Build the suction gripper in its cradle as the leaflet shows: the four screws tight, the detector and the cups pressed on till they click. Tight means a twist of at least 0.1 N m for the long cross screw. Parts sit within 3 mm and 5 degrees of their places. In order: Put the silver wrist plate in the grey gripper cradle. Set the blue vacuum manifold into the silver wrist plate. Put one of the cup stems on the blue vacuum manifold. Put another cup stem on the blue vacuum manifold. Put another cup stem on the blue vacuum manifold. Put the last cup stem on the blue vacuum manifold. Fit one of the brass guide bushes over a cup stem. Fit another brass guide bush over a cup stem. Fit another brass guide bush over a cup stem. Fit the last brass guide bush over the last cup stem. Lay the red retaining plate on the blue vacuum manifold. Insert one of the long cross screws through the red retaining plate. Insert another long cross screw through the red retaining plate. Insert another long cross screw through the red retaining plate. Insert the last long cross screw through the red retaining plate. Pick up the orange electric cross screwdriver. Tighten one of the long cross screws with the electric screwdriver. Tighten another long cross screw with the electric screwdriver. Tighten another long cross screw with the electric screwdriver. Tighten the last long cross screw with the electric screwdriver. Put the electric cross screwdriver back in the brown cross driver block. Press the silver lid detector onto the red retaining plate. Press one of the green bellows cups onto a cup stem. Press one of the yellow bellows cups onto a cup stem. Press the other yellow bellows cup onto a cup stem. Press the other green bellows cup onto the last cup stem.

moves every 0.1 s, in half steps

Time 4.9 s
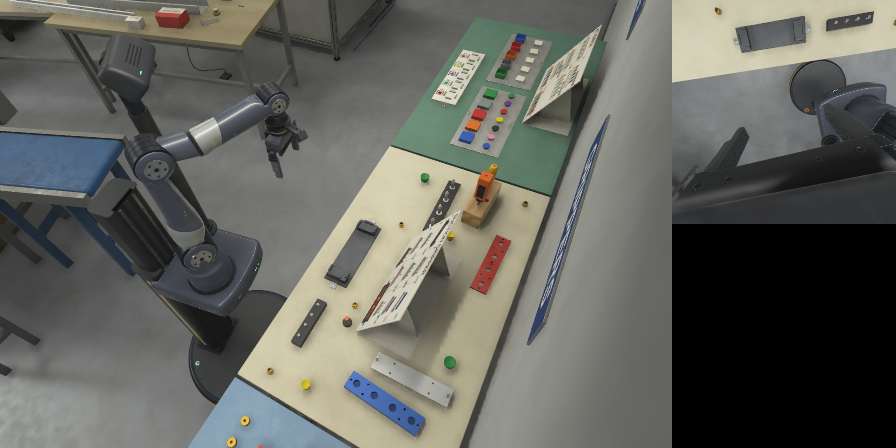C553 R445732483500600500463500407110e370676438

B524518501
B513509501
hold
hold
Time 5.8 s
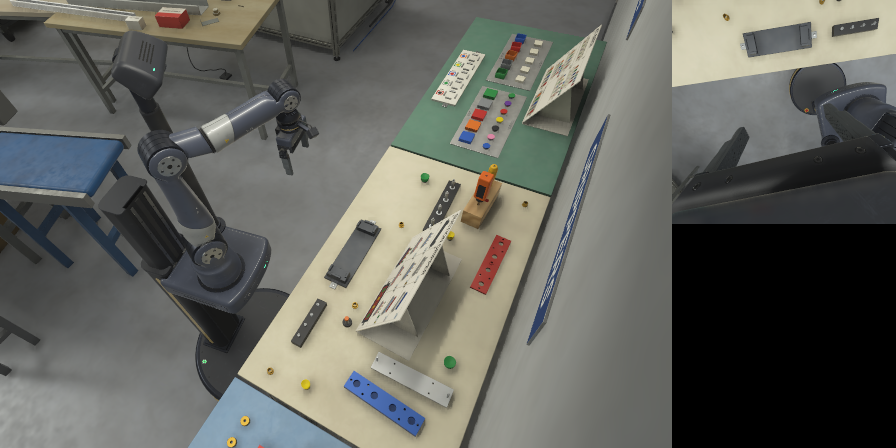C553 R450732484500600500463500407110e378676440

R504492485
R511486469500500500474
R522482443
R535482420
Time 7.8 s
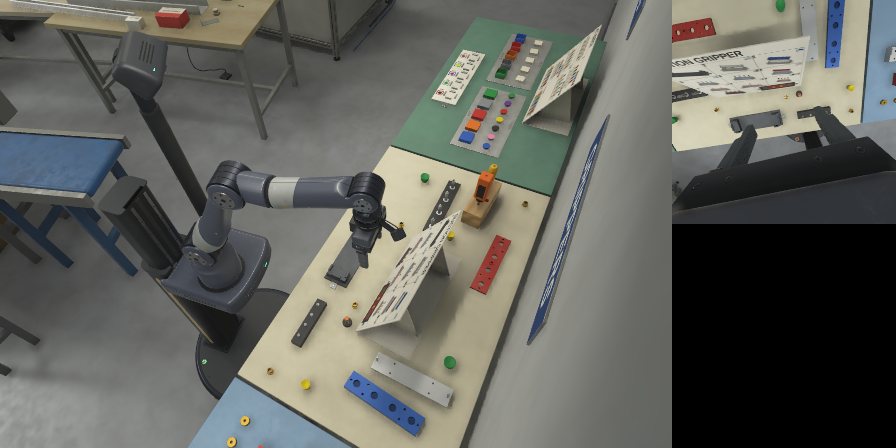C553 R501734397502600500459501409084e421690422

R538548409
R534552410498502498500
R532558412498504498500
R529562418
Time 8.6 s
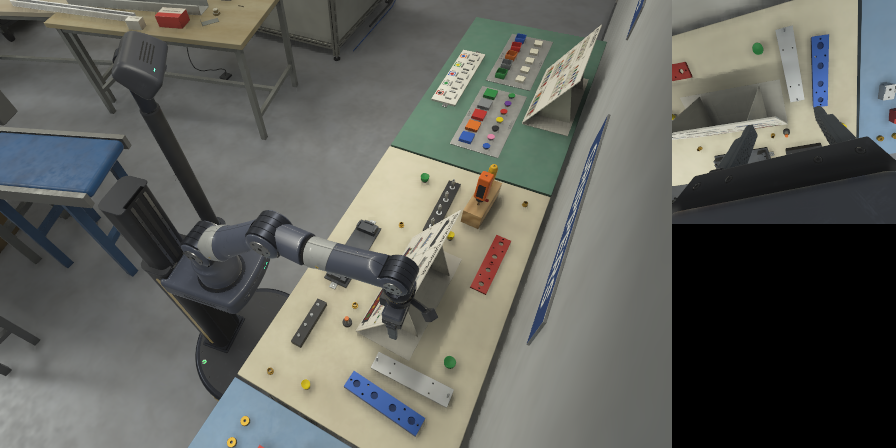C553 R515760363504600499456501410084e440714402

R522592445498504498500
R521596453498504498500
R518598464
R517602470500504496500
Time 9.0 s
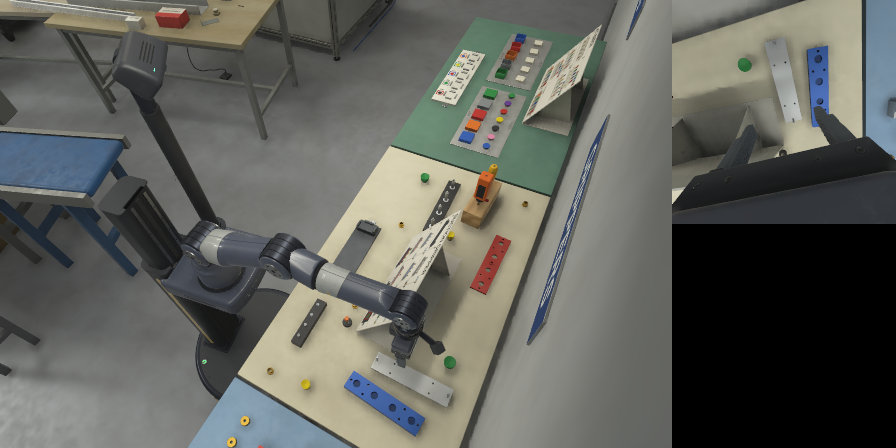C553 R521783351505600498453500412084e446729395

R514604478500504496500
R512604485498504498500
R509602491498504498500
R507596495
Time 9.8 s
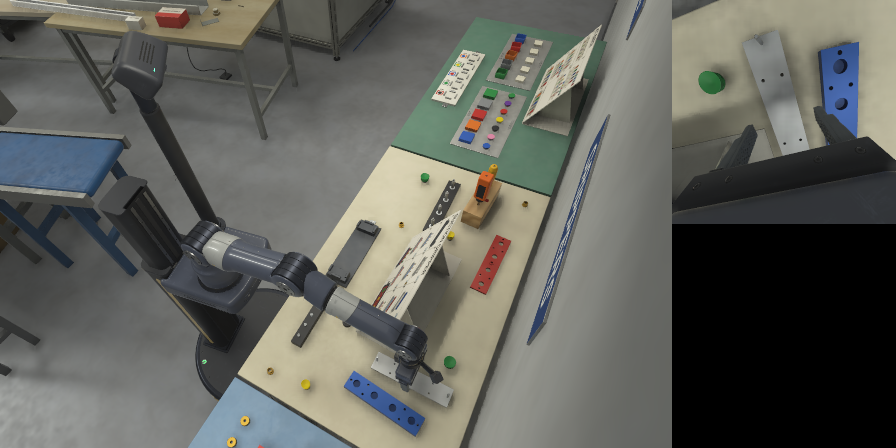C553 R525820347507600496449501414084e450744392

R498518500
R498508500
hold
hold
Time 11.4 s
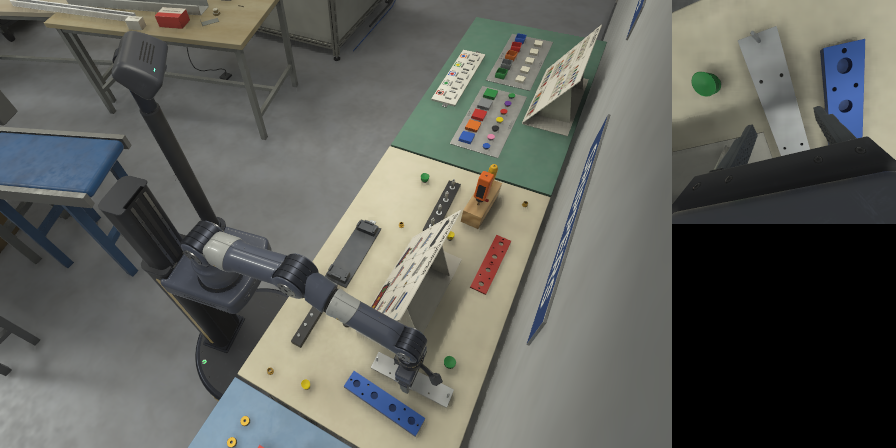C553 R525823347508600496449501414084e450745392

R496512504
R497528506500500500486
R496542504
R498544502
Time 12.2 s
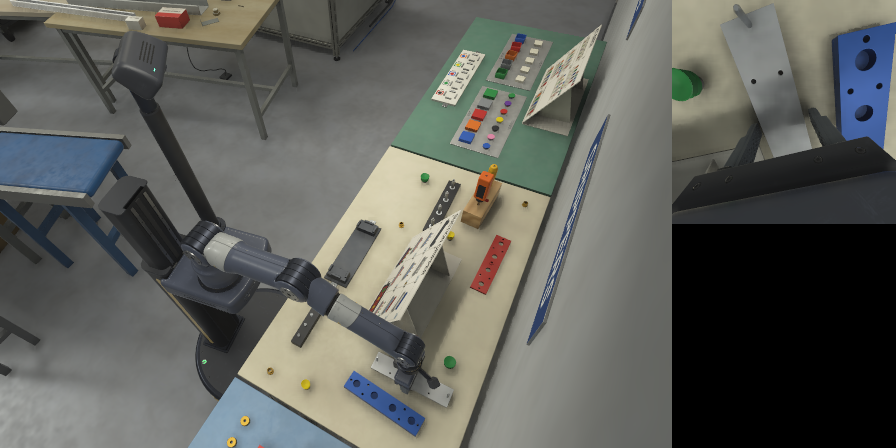C553 R525834348507600496449501414070e451750391

hold
R498498502500500500460
R498498502500500500460
R498498500500500500460
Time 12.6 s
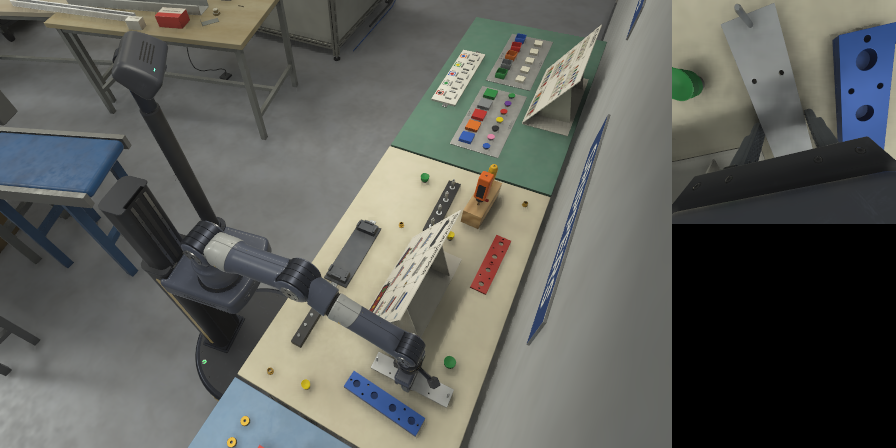C553 R525834348507600496449501414056e451750391

R498498500500500500460
R498498500500500500490
R498498500500500500490
R498498500500500500490
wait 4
R498484500
R492466499498504500500
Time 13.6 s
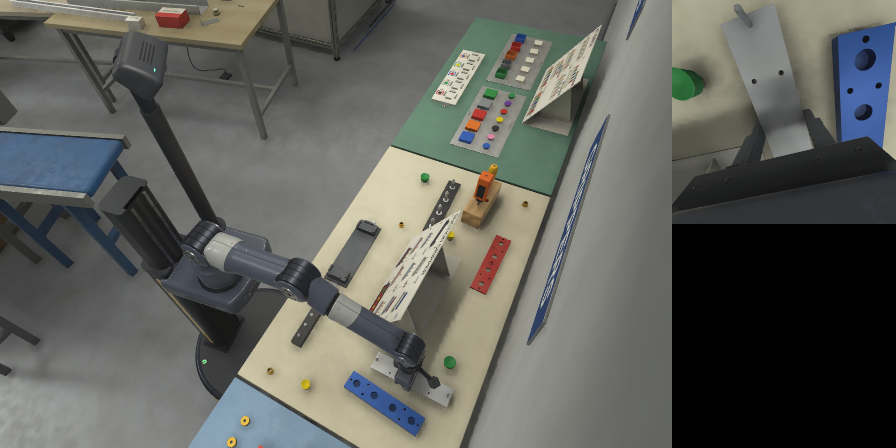C553 R525832348507600496449500414056e451750391

R473438497498512500500
R451418497500518500500
R430416500500524498500
R414428506500528500500
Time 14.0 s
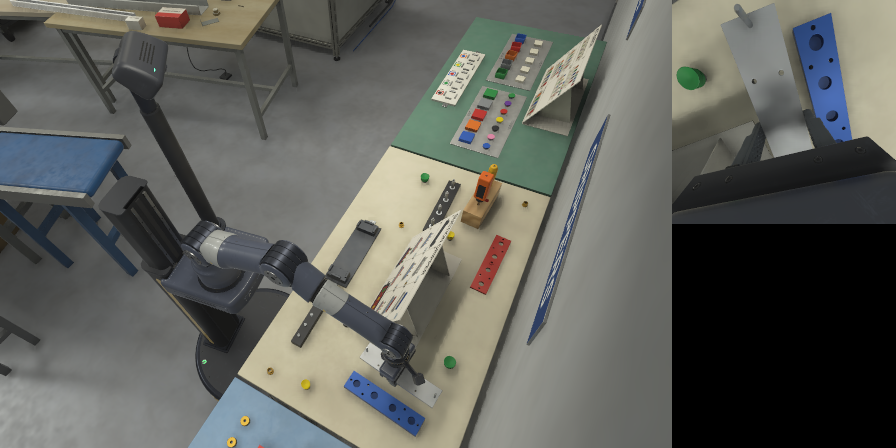C553 R513817347507600494436500423056e445730393

R407436517500530500500
R407444531500530500500
R413452548500532502500
R423458565502532502500
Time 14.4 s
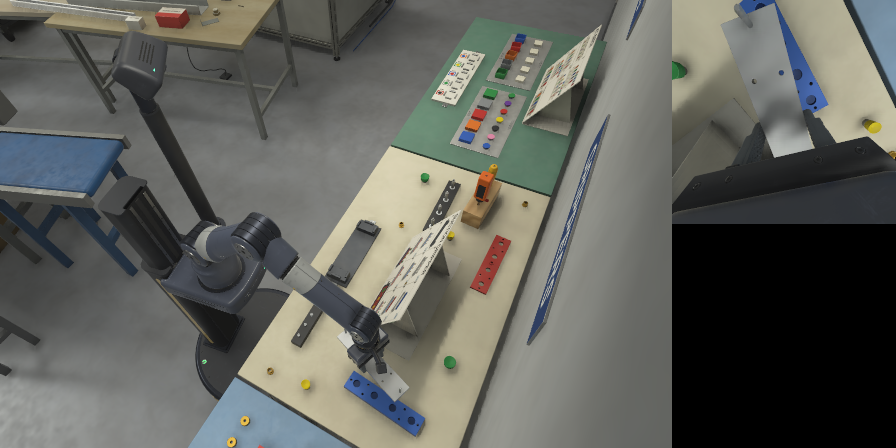C553 R494807355505600493420500440056e432708399

R437464584502532502500
R449472596500530500500
R465482603500530500500
R478488607500532502500
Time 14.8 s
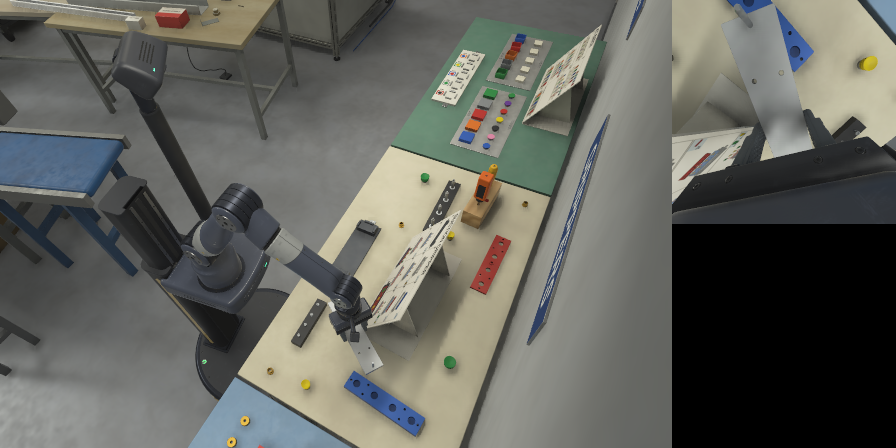C553 R485802373504600492409501458056e423695411

R488492608502532502500
R497496611502532500500
R503500610500532500500
R506504608500530500500
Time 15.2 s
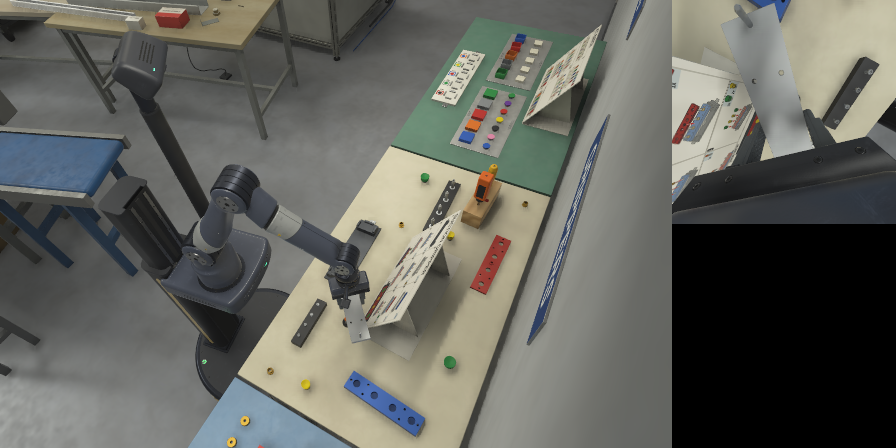C553 R484803400501600491401500484056e421690422

R510508608500530500500
R512510607502532500500
R512514609502532500500
R512516605500532500500
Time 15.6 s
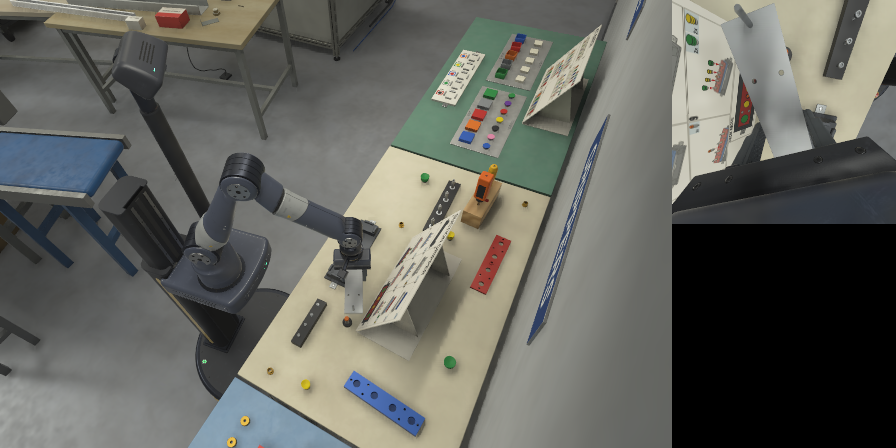C553 R486806423499600492400500508056e424691432

R512520605500532500500
R512522605500532498500
R508524604502532498500
R504530602502532500500
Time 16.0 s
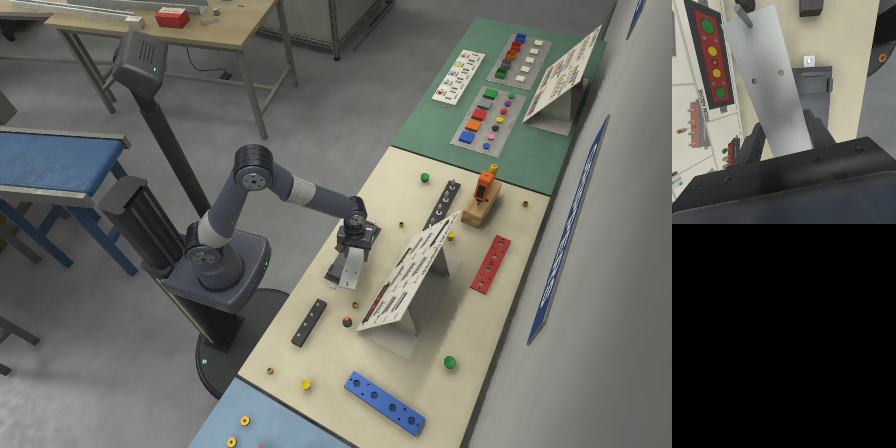C553 R489812446498600492405500532056e429694442

R495534595500530500500
R490536586500528500500
R485536566502520500500
R485534544502514500500
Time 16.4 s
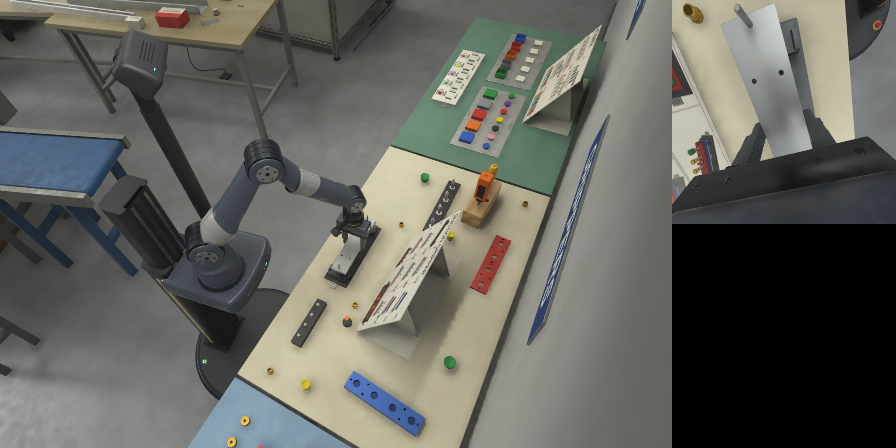C553 R487820463496600493413500549056e434700452

R490530519
R495526507500502500500
R498514498
R498504498
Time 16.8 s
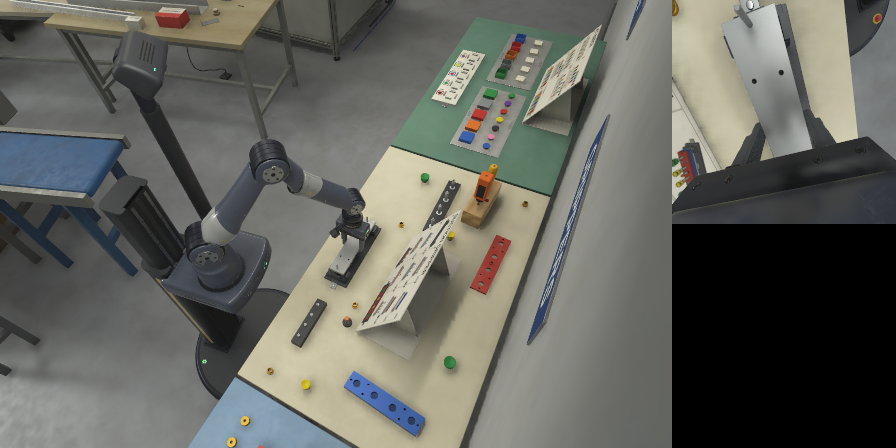C553 R486826465496600493414500551056e436703455

R498498498
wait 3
R498496498
R498496496
hold
hold
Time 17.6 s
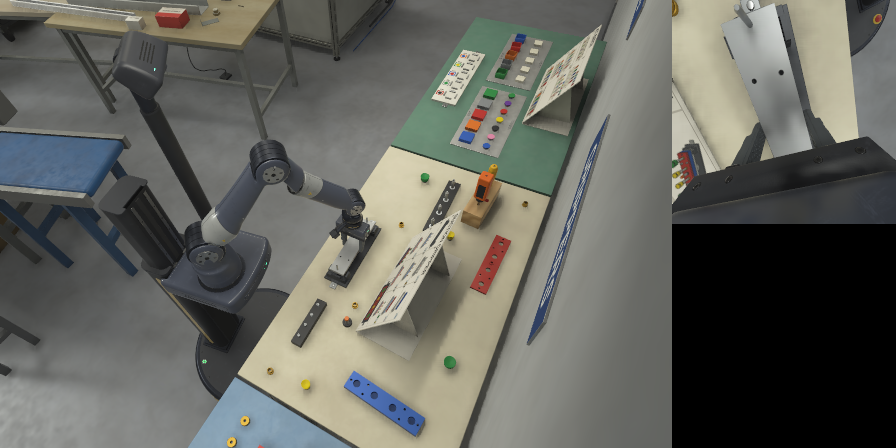C553 R486826464496600493414500551056e437703454

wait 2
R500498498500502498500
R500502498
R498504498
R498504498
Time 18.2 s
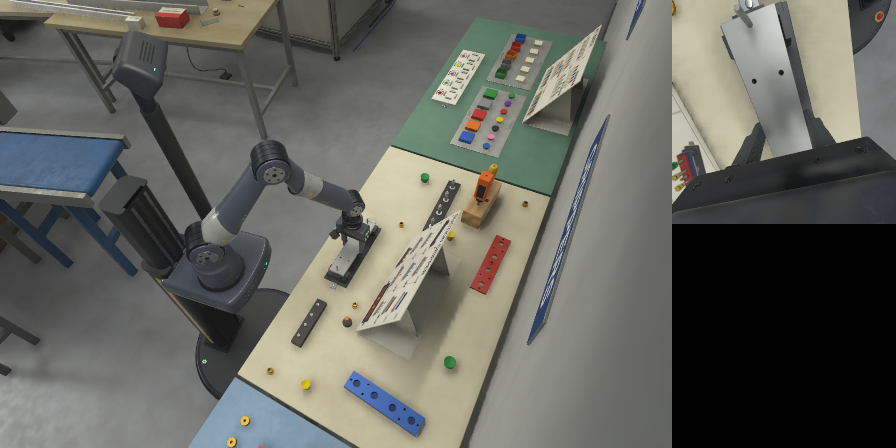C553 R486827464496600493414500551056e437703455

R498506498
R498506498
R498506498
R498504500
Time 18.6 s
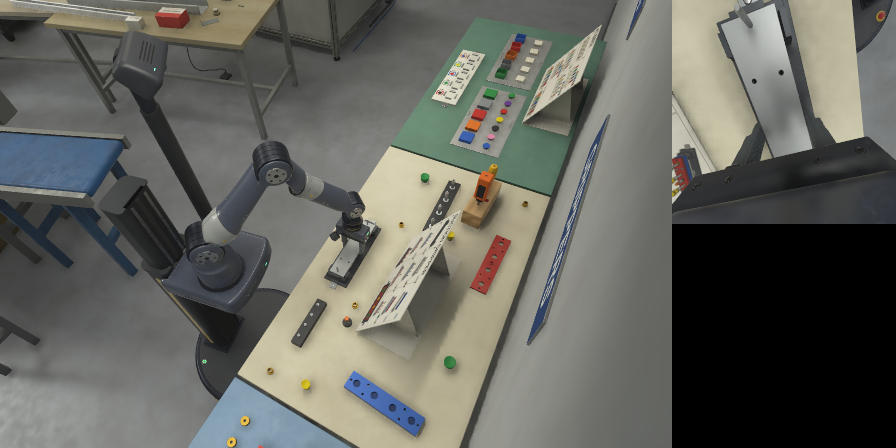C553 R486829464496600493414500551056e438705455

hold
hold
hold
R500500498500500500515
R500500498500500500511
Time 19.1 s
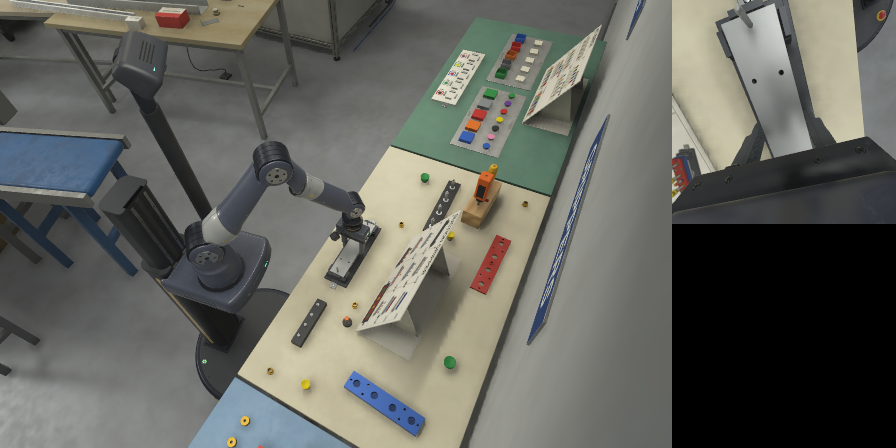C553 R486830464497600493414501551056e438705455

hold
hold
R496488498
R496470498
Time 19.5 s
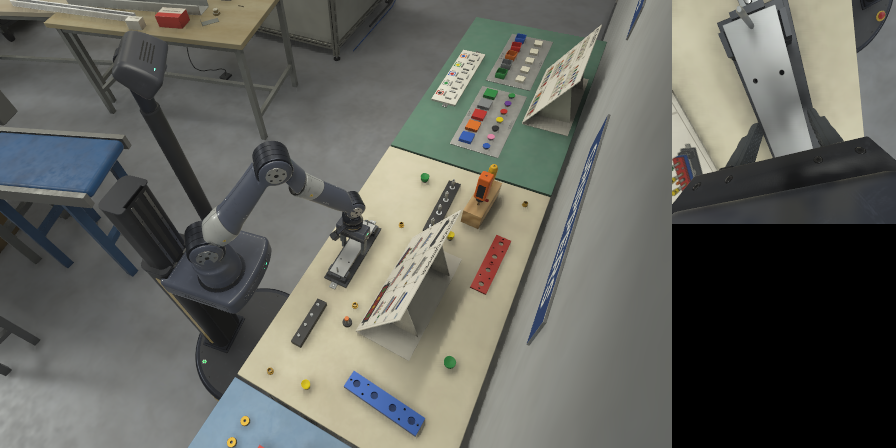C553 R486828464497600493414501551067e438705455

R498454498
R498440500
R492442483502498500517
R485454455502492500500
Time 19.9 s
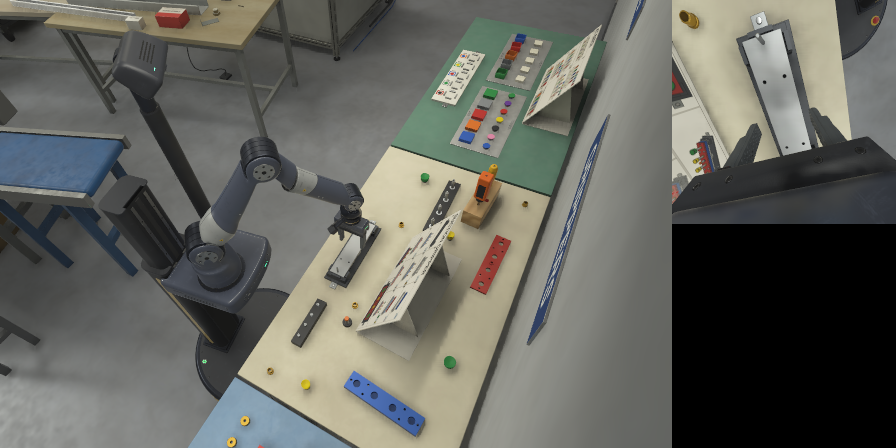C553 R485817462497600494413501550075e432698452

R477470426500484500500
R471478409500478500500
R470484397502474500500
R470488393502472500500
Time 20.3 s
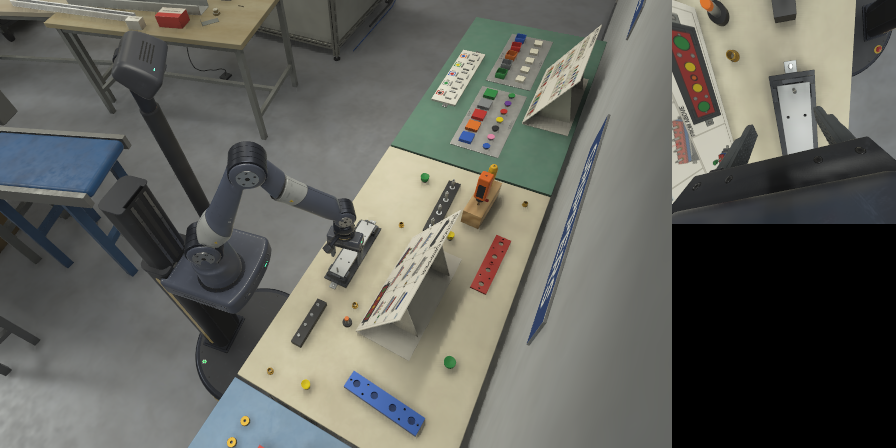C553 R480812442498600494406500535084e426692442

R474492392500472500500
R476494392500470500500
R479494390500470500500
R482496391500470500500
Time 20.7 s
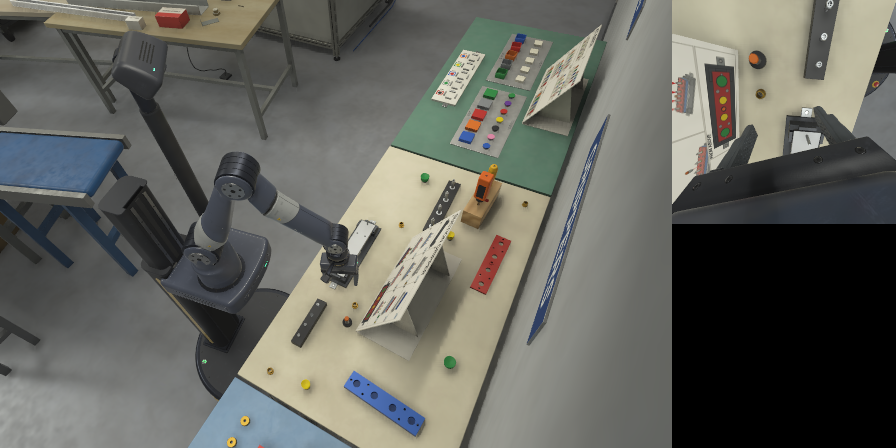C553 R476811421500600495401500516084e422689431

R488500393502470500500
R492502392502468500500
R496502390500468500500
R500504391500466500500
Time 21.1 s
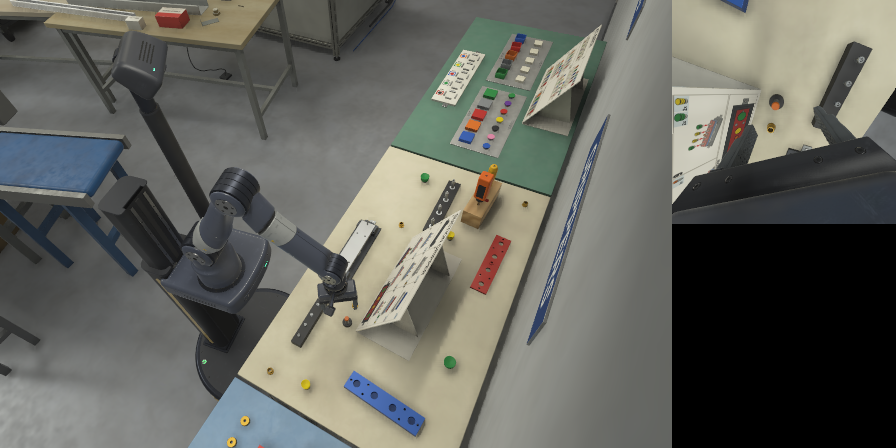C553 R474812398501600496400501493084e421691420

R506506393500466500500
R512508392500466500500
R520508393500466500500
R526510394502464500500
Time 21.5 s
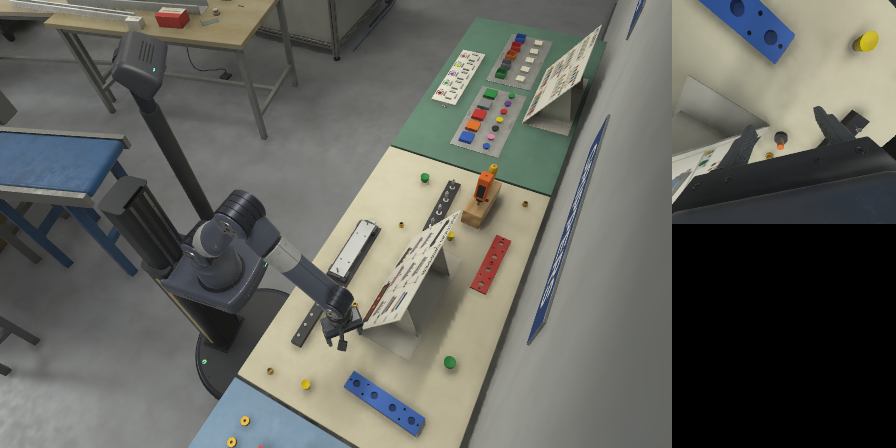C553 R478814372502600498407501465084e424697407

R531512398502464500500
R539514399500462500500
R546514406500462500500
R550516412500464500500
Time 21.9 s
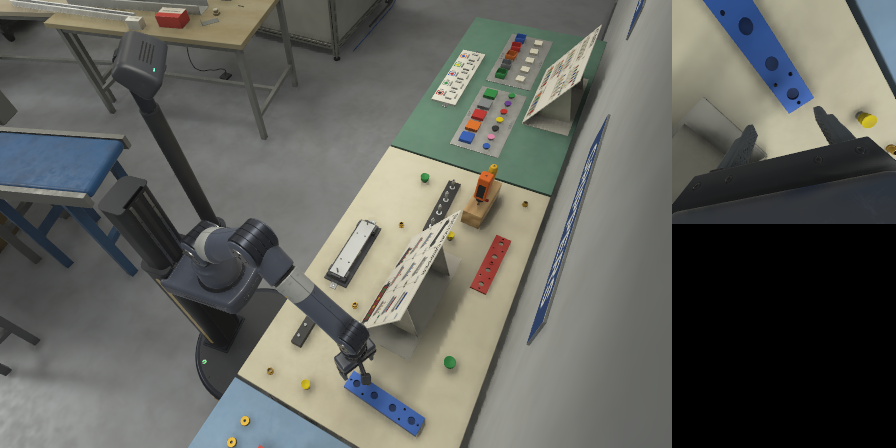C553 R485816353502600499418501443084e430709395

R553518417500464500500
R554520425500466500500
R550520440500472500500
R543520453500478500500
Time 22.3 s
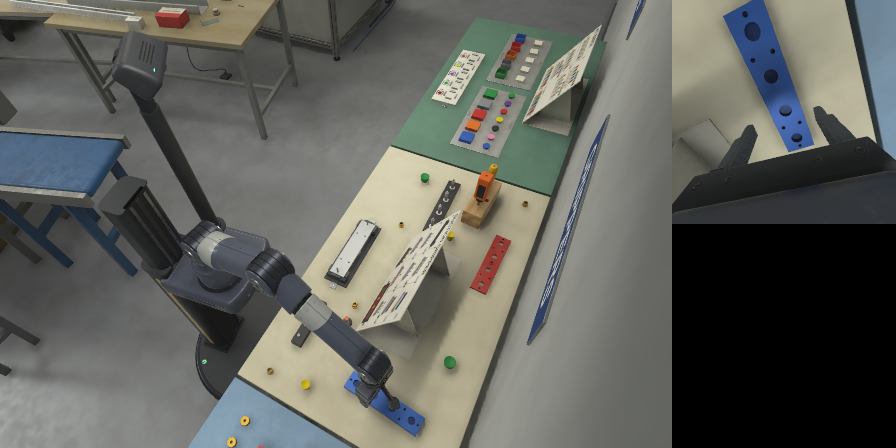C553 R498821335501600501436501423084e438727385

R533520468498486500500
R518522484498494500500
R507518493500496498500
R502512498500498498500
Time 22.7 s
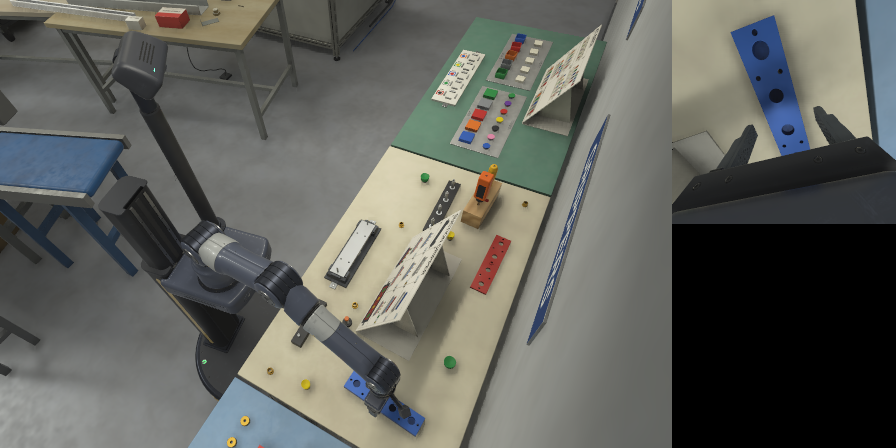C553 R502826332501600501441501419084e441738382

hold
R498500502
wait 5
R498498502
hold
hold
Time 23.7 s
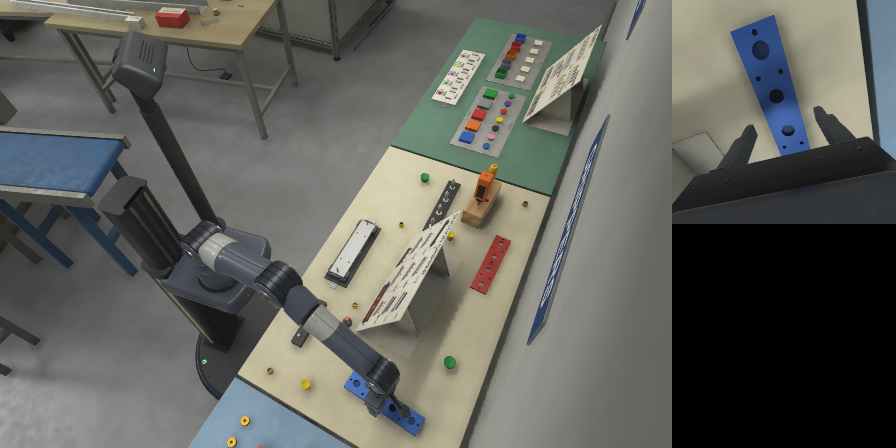C553 R502826332501600500441501419084e441738382

hold
R500512504
R502524504500500502486
R502534502
R500536500
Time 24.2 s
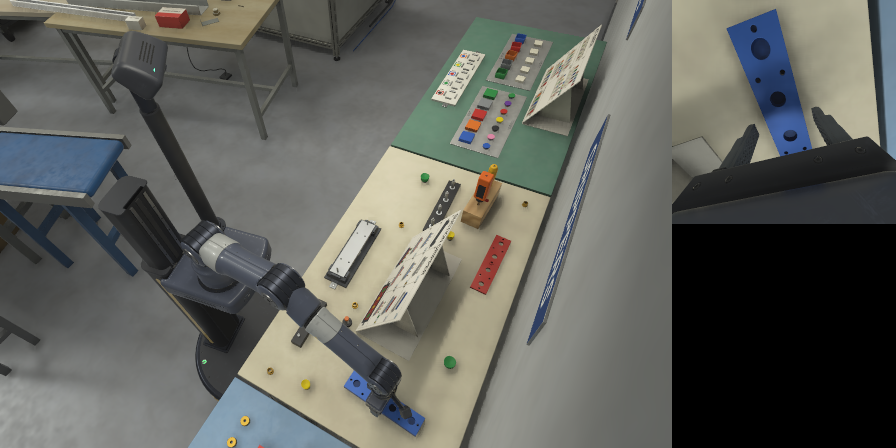C553 R503831332500600500441500419074e442741382

R498528502
R498514500
R498504500
hold
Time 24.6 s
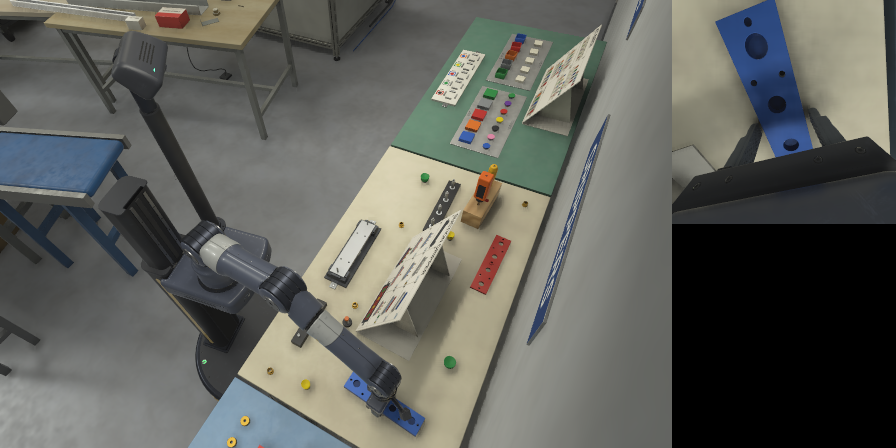C553 R503835332500600500441500419070e443744382

R498498502500500500460
R498498502500500500460
R498498500500500498460
R498498500500500498460
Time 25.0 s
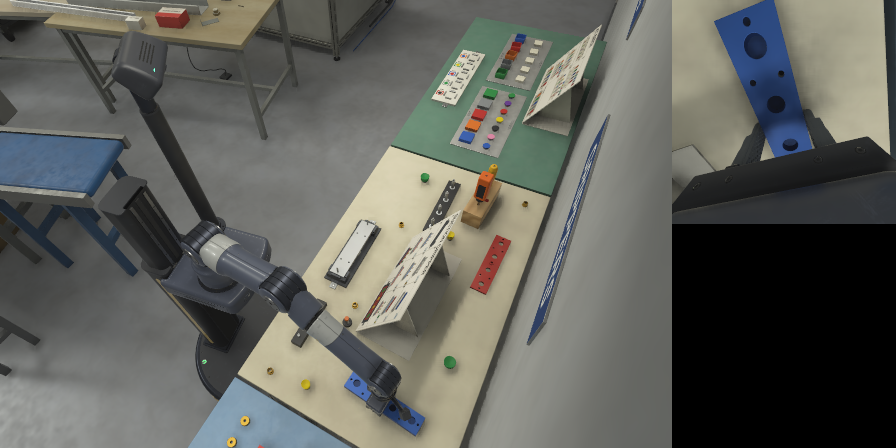C553 R503835332500600500441500419056e442744382

R498498500500500500490
R498498500500500500490
R498498500500500500490
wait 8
R496486502
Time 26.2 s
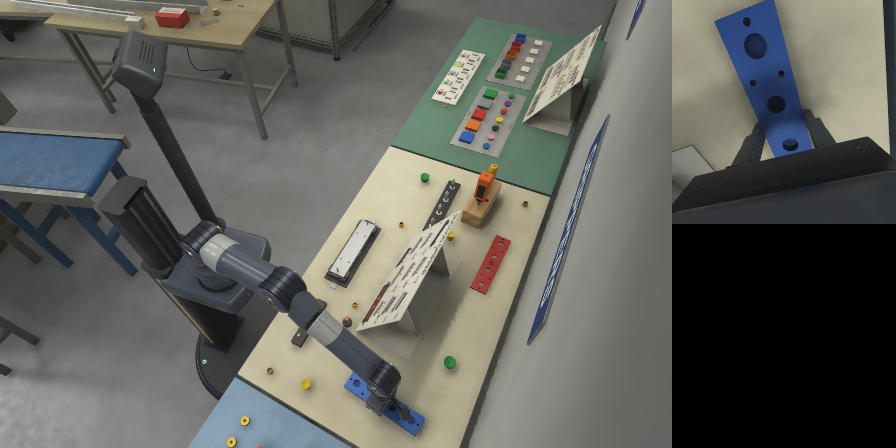C553 R503835332500600500441500420056e442744382

R491470509500504500500
R471454527500510498500
R447444548500516498500
R435446568500524500500
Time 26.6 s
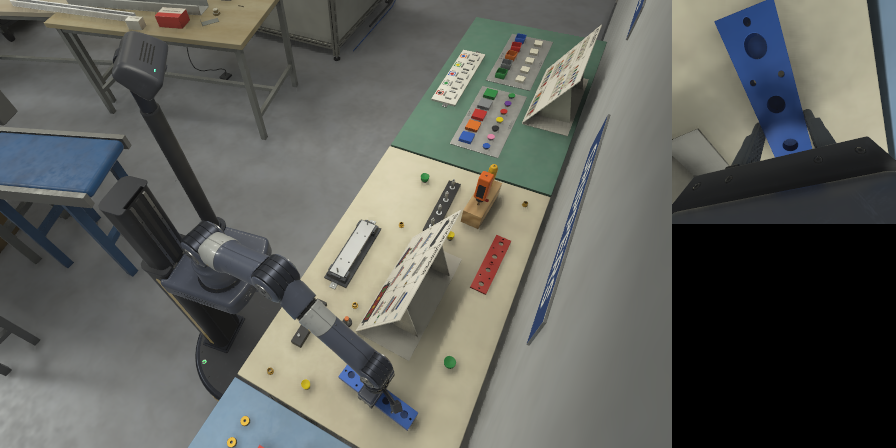C553 R496828338501600500435501424056e438729385

R436454578500528502500
R441462585500528502500
R448464590502530500500
R457464598502530500500
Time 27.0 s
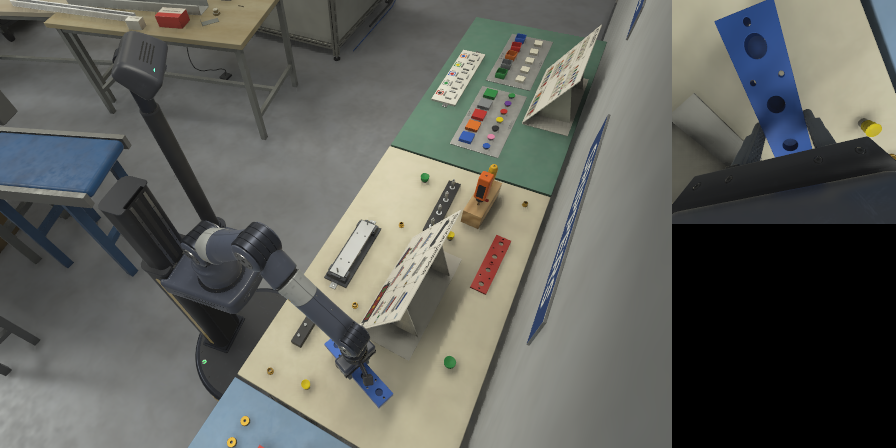C553 R484820356501600500420501440056e431709395

R467466598500530502500
R477468601500530502500
R484470605502530500500
R490472604502530500500
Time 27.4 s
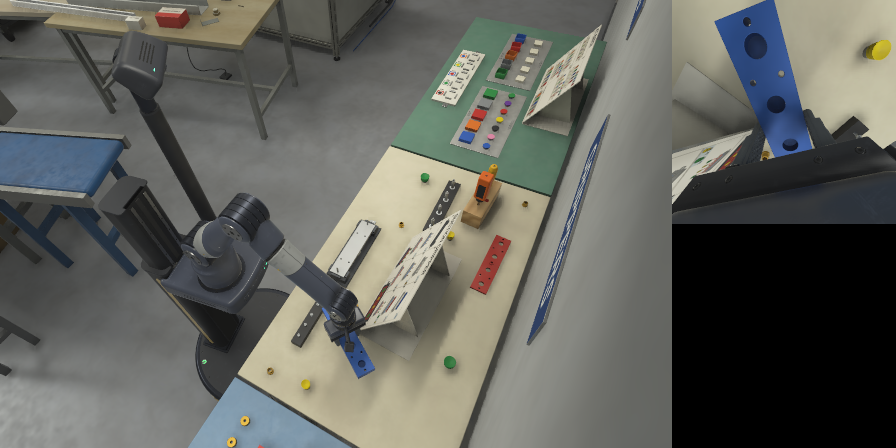C553 R478814378500600500408500460056e425697408

R496474605500532500500
R502478606500532500500
R504480606500532500500
R506482608502532500500
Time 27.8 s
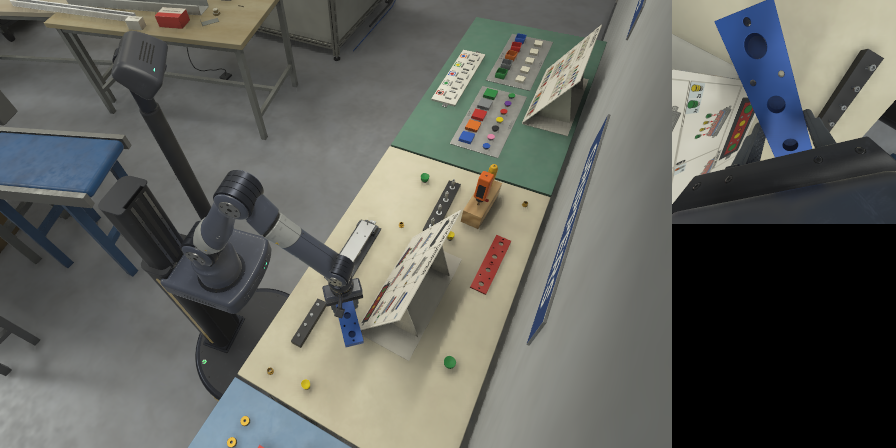C553 R478811398500600500402500481056e423692420

R508484606502532500500
R510486606500534500500
R512488605500534500500
R510492608502532500500
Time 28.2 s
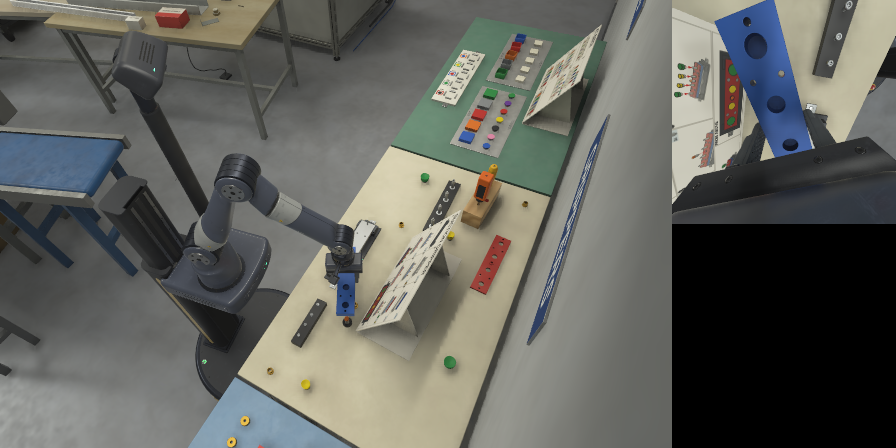C553 R480808424500600500400500509056e422690431

R512494607502534500500
R512498607500534500500
R514502605500534500500
R515504599502532500500
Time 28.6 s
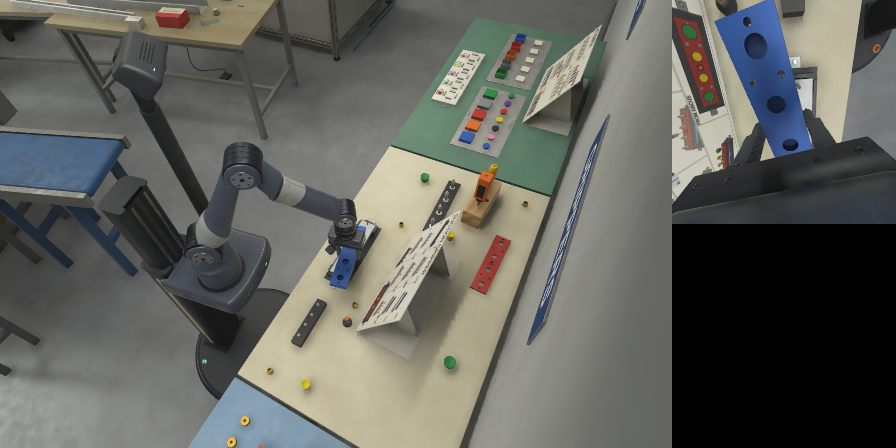C553 R482809444500600500405500532056e424691442

R516506589502528500500
R512512573502522500500
R510516555500514498500
R505520528500508498500
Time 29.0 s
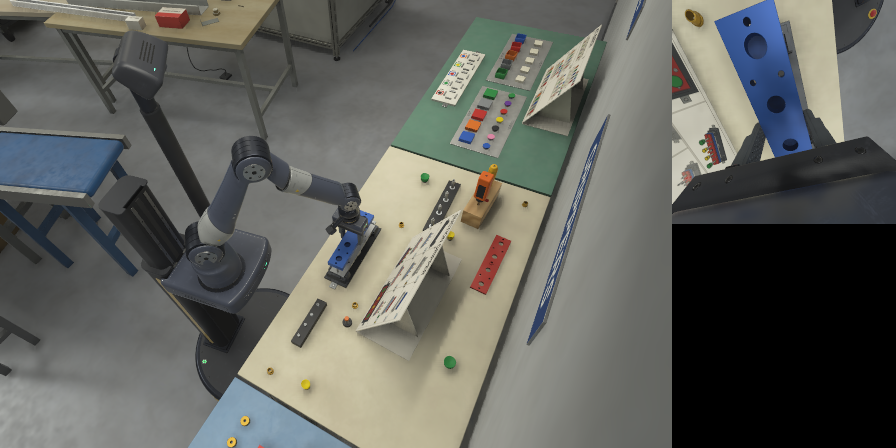C553 R486812463500600500413500550056e428694450

R501520508
R500512498
R500504498
hold
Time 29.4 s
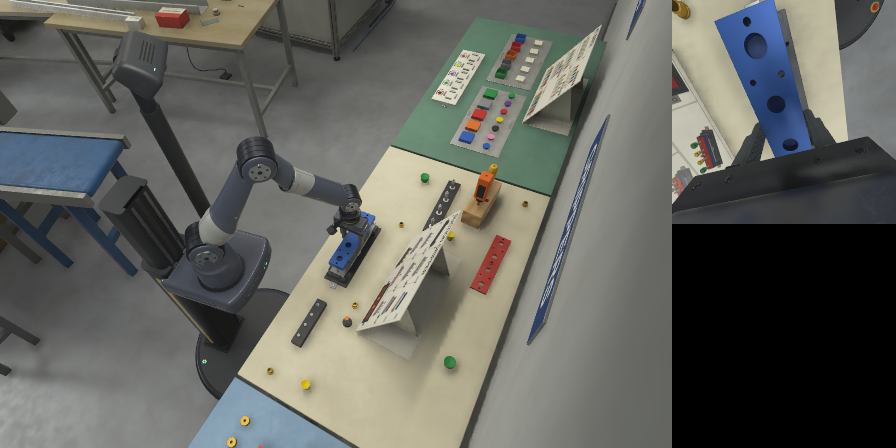C553 R487816465500600500414500551056e430696451

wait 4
R498494496
hold
hold
hold
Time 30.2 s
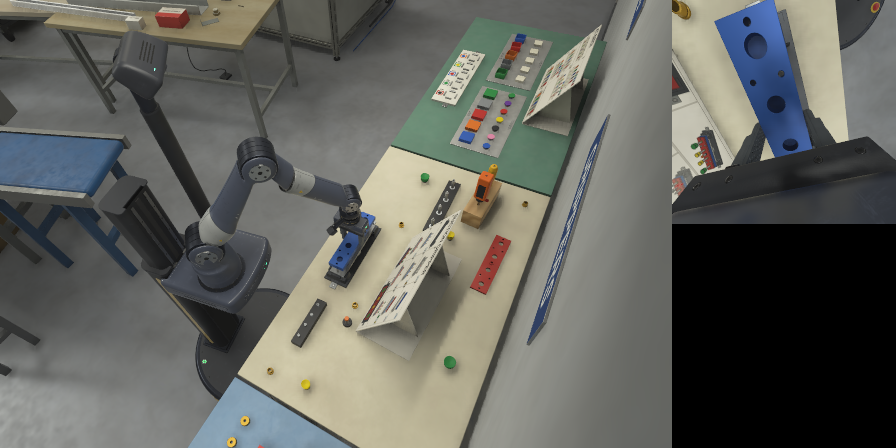C553 R487816464500600500414500551056e430696451

R496496498
R496498498
R496500498
R498504498
R498506498
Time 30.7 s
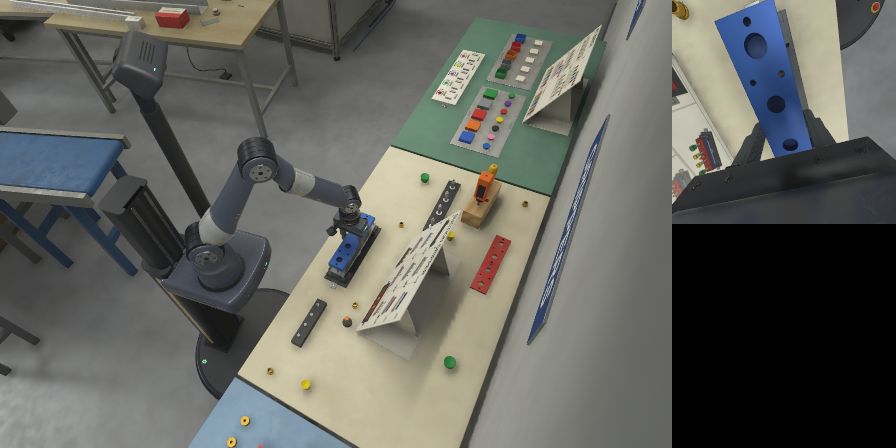C553 R486817464500600500414500551056e430697451

R498506498
R498504498
R498504498
R498504500
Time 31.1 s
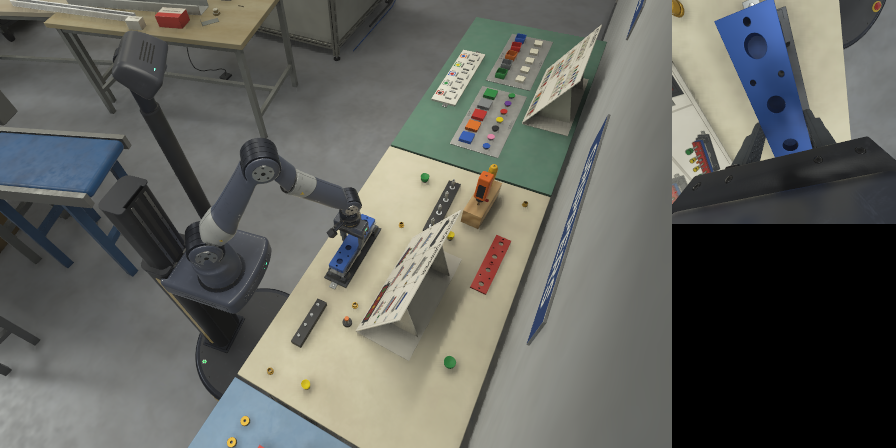C553 R486819464500600500414500551056e432698451

R498504500
R498506498
R498506498
R498504498
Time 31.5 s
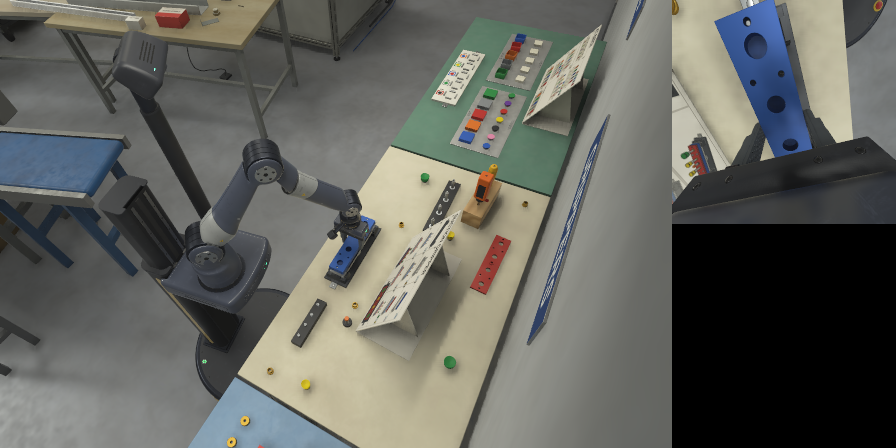C553 R486822464500600500414500551056e433699451

R498504498
R498506498
R498506498
R498504500
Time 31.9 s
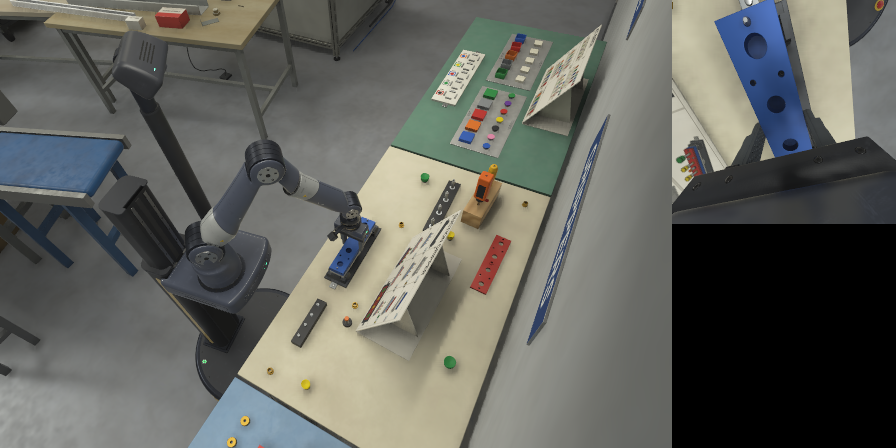C553 R486824464500600500414500551056e434700452

R498504500
R498502498
hold
hold
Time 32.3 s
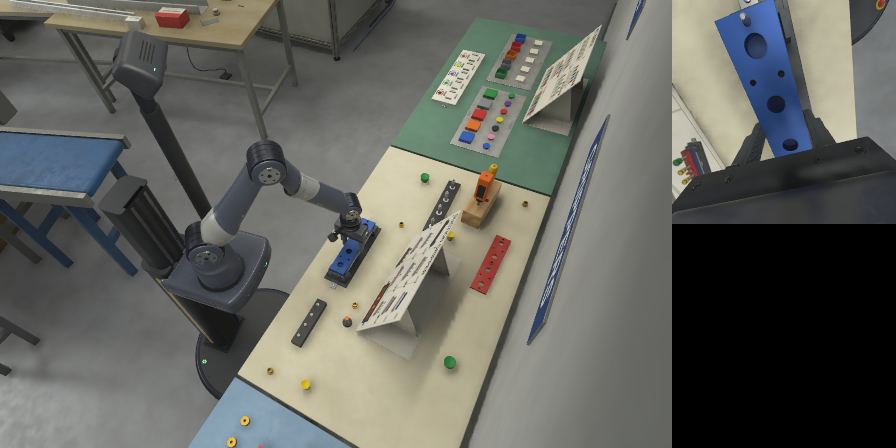C553 R486825464501600500414500551056e435701452

R498500498500500500515
R498500498500500500511
hold
hold
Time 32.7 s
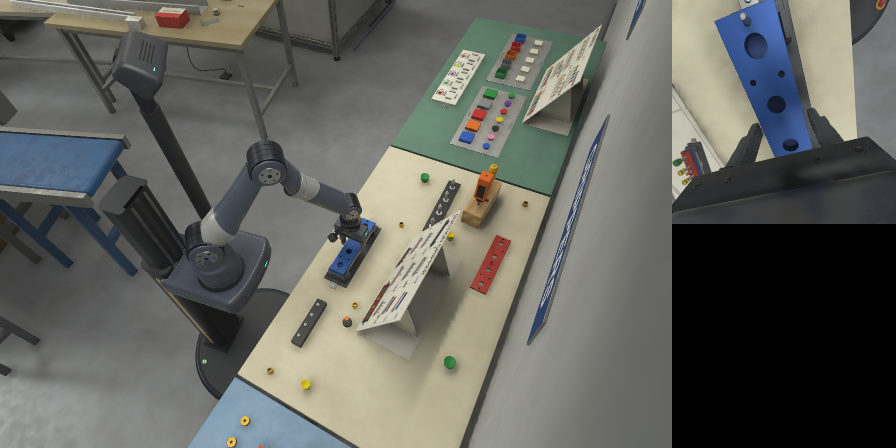C553 R486825464501600501414500551067e435701452

R496496500
R496482500
R496464496
R492452481500504500500
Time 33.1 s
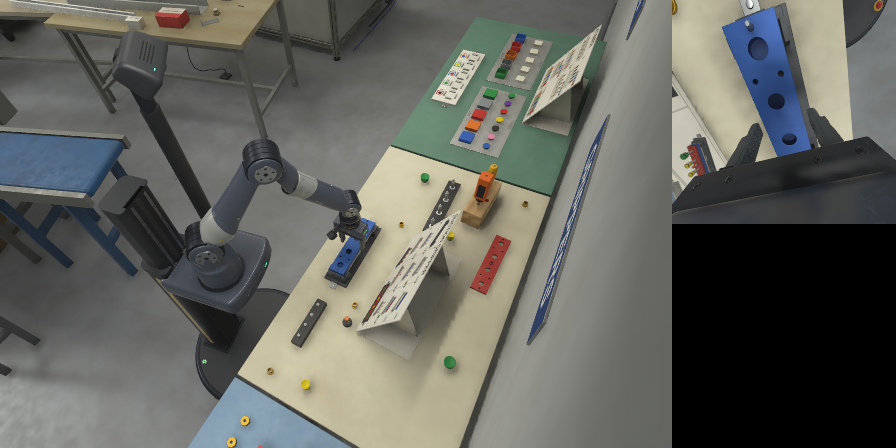C553 R486821464501600500414500552067e433699451

R484450462500506500500
R471460437500508500500
R460472418500510502500
R457482408500512502500
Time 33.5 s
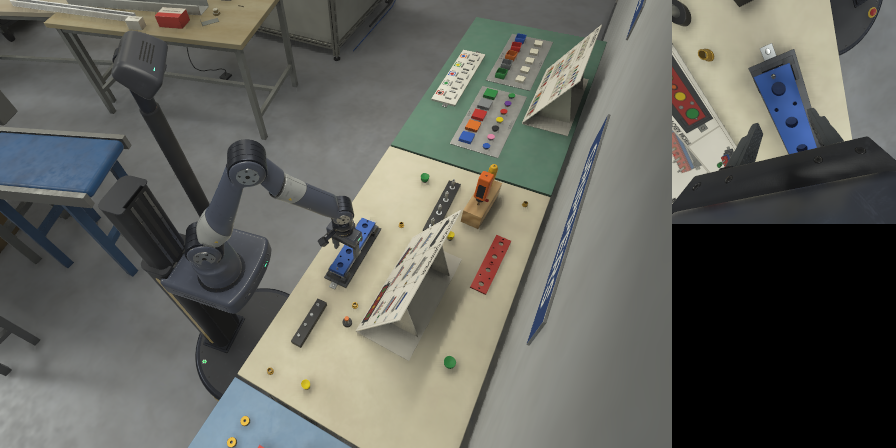C553 R480813449500600501418500557067e425692444

R459488408500512500500
R460494412500510500500
R463498424500508500500
R471500439498508500500
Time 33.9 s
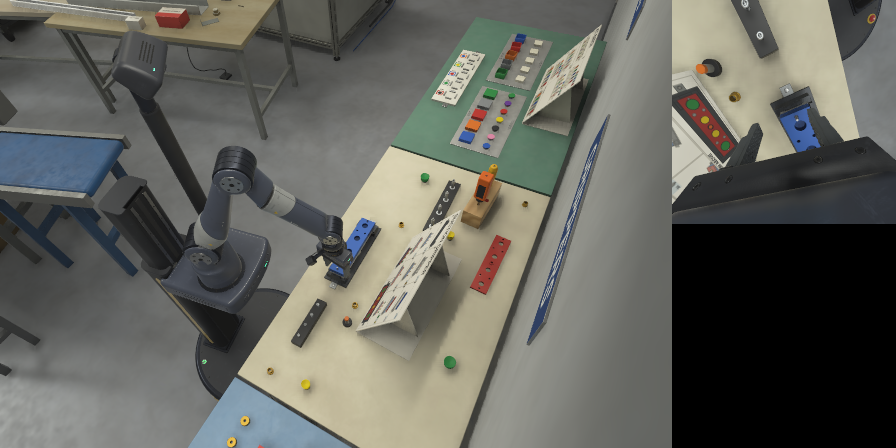C553 R472812432500600501423499563067e420688435

R478502452498506500500
R487500471
R492500483
R495500493
